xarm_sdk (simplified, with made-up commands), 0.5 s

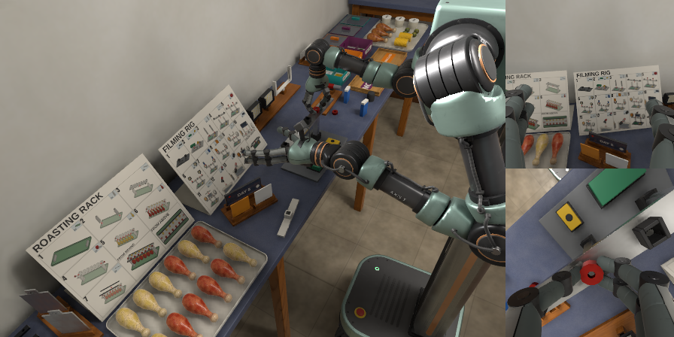R 512 -236 167, 0 1 -100, 60 80 0, 15, tips 0 -17 145, 12 16 146, -12 15 146. L 452 238 383, 98 -7 -18, -10 -99 -11, 126, tips 0 75 145, 12 -74 147, -12 -74 147. Base. Camera 56 848 1000, 43 -58 -69, -86 -51 -11
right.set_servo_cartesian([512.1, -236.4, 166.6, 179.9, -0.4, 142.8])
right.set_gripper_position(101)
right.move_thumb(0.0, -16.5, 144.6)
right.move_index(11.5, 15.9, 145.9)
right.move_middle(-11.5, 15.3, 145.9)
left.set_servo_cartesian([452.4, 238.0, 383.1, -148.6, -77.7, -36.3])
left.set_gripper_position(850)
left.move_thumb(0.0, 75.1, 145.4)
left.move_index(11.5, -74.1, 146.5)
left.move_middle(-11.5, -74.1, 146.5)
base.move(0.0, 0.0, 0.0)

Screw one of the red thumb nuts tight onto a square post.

right.set_servo_cartesian([510.5, -234.4, 167.4, 180.3, -0.2, 79.2])
right.set_gripper_position(1)
right.move_thumb(0.0, 4.4, 134.6)
right.move_index(11.5, -0.1, 138.9)
right.move_middle(-11.5, -0.8, 138.9)
left.set_servo_cartesian([452.4, 238.3, 383.0, -148.3, -77.7, -36.6])
